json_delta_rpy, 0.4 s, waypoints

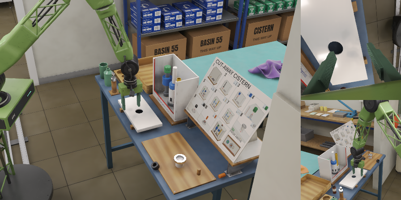R 730 106 857, 0 0 -100, -88 -47 0, 69. Base. Camera 961 -1389 1908, -7 83 -56, 100 9 0

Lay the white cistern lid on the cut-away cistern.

{"arm": {"position": {"x": -0.5, "y": -0.9, "z": -44.9}}, "base": {"forward": -0.1, "left": 0.1, "turn_left": 0.0}}
